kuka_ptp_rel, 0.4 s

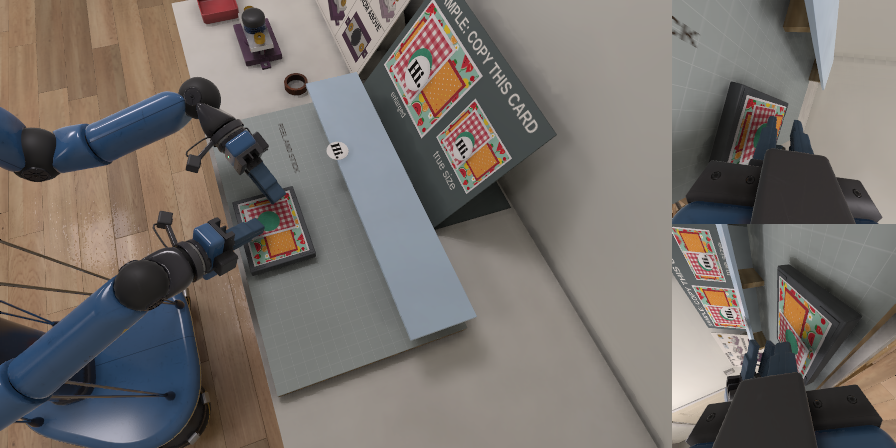R joints -19 -8 115 10 -42 78, 544 -28 932, 81 40 -43, -37 -22 -90, 0. L joints -2 13 93 56 -75 23, 599 20 948, 38 -81 -44, 12 -43 89, 22. Torso joints 672. Base. Camera 561 -385 1630, 17 41 -90, 95 -32 3

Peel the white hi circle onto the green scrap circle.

R: PTP_REL {A1 11.07, A2 5.22, A3 -3.42, A4 25.92, A5 -14.37, A6 -28.35}
R: GRIP(0.1)
L: PTP_REL {A1 -1.49, A2 -4.91, A3 3.84, A4 -4.14, A5 16.29, A6 6.52}
